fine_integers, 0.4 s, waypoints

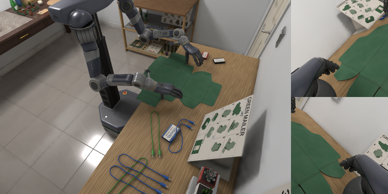R 602 -172 39, 39 16 -91, 84 34 42, 96, tips 15 -13 123, 21 106 124, 4 106 125, -13 107 122, -28 104 102. L 622 173 38, 37 -19 -91, -80 43 -42, 96, tips 15 12 123, 21 -106 124, 4 -106 125, -13 -107 122, -28 -104 102. Base. Camera 810 -815 848, -33 54 -77, 88 47 -5
60250,-17152,3855,16005,23657,5185,9600,1546,-1305,12272,2111,10568,12423,395,10635,12531,-1255,10672,12162,-2816,10438,10222,62167,17309,3830,-14728,24583,-5375,9600,1508,1227,12299,2110,-10568,12423,398,-10622,12529,-1255,-10689,12155,-2814,-10438,10221,0,0,0

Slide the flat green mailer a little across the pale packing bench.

60261,-16985,6698,13669,24827,6975,9600,1590,-1306,12330,2113,10562,12425,393,10631,12533,-1256,10666,12164,-2816,10434,10224,56623,13462,6549,-13583,25420,-5709,9600,1633,1291,12304,2112,-10562,12425,398,-10616,12531,-1257,-10692,12153,-2815,-10435,10223,52,53,0
